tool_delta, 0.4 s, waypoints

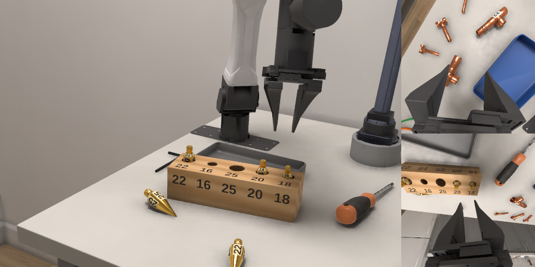R 143 281 818, -5 96 -26, 100 3 -7, 26. L 495 314 570, -44 88 -19, 6 23 97, 75. Camera 1227, 1 34 94, 100 -3 0

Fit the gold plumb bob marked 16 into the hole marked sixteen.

R501508534497500501500
